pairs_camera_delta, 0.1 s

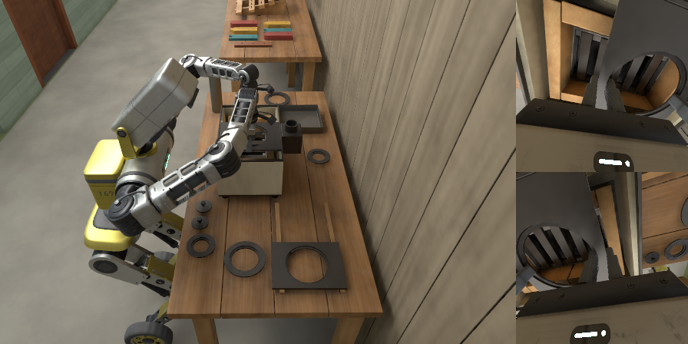R -33 -94 1351, 0 73 68, -2 68 -73, 17. L -33 -202 1468, 1 73 68, 3 68 -73, 17. Base. Camera 1065, -1 -73 -68

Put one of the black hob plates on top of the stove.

R: position x=+0 y=+1 z=-1 rotation rx=+0.0 ry=+0.1 rz=+0.1 grip=+14 | L: position x=-1 y=+0 z=+0 rotation rx=+0.0 ry=-0.5 rz=+0.2 grip=+15 | base forward=+0 left=+0 turn_left=+0.0
